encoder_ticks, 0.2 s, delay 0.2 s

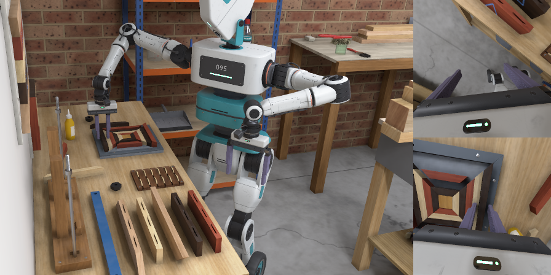R joints 30 103 -64 110 -90 55 -37, 276 -524 47, 0 0 -100, 74 -67 0, 34. L joints 107 56 -117 117 -87 74 -121, 399 250 138, 0 0 -100, 0 -100 0, 128. Torso joints 363. Base. Camera 1782 768 957, -81 -41 -42, -47 88 6
2387,3223,1319,3303,1021,2669,1624,34,3269,2683,717,3385,1058,2895,672,128,363,0,0,2048

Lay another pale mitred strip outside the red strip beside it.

2398,3252,1331,3318,1047,2686,1610,34,3269,2683,717,3385,1058,2895,673,128,363,0,0,2048
